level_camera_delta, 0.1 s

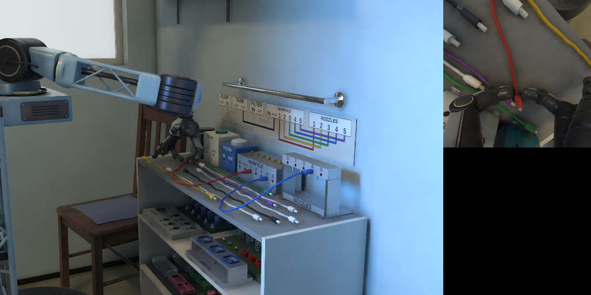R -142 481 1987, -2 100 1, -89 -2 45, 14, tips 0 -20 158, 30 124 157, 0 18 160, -30 124 157. Camera 491, 0 21 98, 100 0 0

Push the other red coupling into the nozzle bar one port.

R501507500500500500501t500499500i500500500m500500501r500501499
